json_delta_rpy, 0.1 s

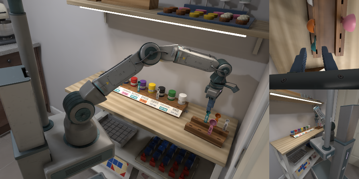R 681 -223 974, 0 -1 -100, -95 -32 0, 31. Base. Camera -134 -684 1544, 50 71 -50, 84 -55 6

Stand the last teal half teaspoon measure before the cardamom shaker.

{"arm": {"position": {"x": -0.9, "y": -0.5, "z": -8.6}}}
